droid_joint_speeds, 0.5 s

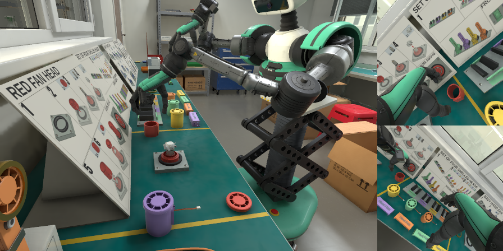R joints 101 56 -53 127 -108 103 -119, 481 -169 256, 0 0 -100, 100 0 0, 96, tips 15 -12 123, 21 106 124, 4 106 125, -13 107 122, -28 104 102. L joints 83 29 -57 86 46 -77 33, 677 97 97, 1 1 -100, -98 21 -1, 69, tips 15 -4 124, 24 -89 125, 6 -89 125, -10 -40 66, -21 -39 60. Torso joints 135. Camera 772 768 340, -29 -87 -40, -95 31 3

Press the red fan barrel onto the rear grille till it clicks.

[0.00, 0.00, 0.00, 0.00, 0.00, 0.00, 0.00, 0.00, 0.000, 0.000, 0.000, 0.000, 0.000, 0.000, 0.000, 0.000, 0.000, 0.000, 0.000, 0.000, 0.000, 0.000, 0.000, -0.06, -0.04, -0.03, -0.05, -0.04, 0.08, 0.00, 0.28, 0.000, 0.000, 0.000, 0.000, 0.000, 0.000, 0.000, 0.000, 0.000, 0.000, 0.000, 0.000, 0.000, 0.000, 0.000, 0.000]
